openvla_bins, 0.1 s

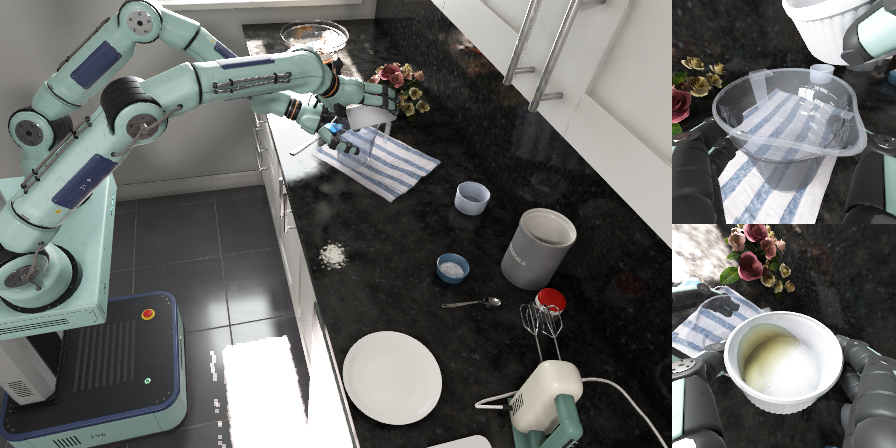R 89 -297 1266, 58 13 81, 82 -8 -57, 118, tips 0 -71 177, 15 71 179, -15 68 178. L 54 -259 1418, 91 35 22, -10 71 -70, 107, tips 0 68 177, 15 -63 178, -15 -61 178. Camera 913, 6 -70 -71

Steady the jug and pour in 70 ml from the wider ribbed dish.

128 126 128 122 130 125 173 128 128 128 128 128 128 128 128 128 128 128 128 128 128 128 155 128 128 128 128 128 128 128 128 128
